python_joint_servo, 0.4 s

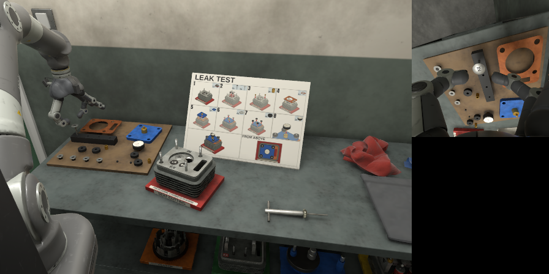R joints -14 46 -13 71 -11 75 14, 729 68 102, 0 0 -100, 82 -58 0, 39, tips 0 -33 158, 30 124 157, 0 30 160, -30 123 158. Torso joints 709. Base. Camera -328 -270 622, 85 -14 -52, -16 -99 0
arm.servo_j([-0.239, 0.804, -0.233, 1.242, -0.185, 1.317, 0.242])
arm.gripper.move(0.039)
arm.move_thumb(0.000, -0.033, 0.158)
arm.move_index(0.030, 0.124, 0.157)
arm.move_middle(0.000, 0.030, 0.160)
arm.move_ring(-0.030, 0.123, 0.158)
torso.move(0.709)
base.move(0.000, 0.000, 0.000)

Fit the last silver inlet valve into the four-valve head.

arm.servo_j([-0.237, 0.828, -0.227, 1.259, -0.164, 1.265, 0.258])
arm.gripper.move(0.040)
arm.move_ring(-0.030, 0.126, 0.156)
